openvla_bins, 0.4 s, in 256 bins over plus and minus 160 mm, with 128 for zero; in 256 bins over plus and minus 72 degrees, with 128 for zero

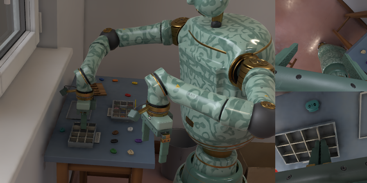R -212 134 1653, -7 92 39, -1 -39 92, 1. L 48 167 1251, -7 90 43, -39 -42 82, 110. Base. Camera 868, 7 -90 -42

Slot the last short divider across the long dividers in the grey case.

128 132 130 130 129 128 1 128 128 128 128 128 128 255 128 128 128
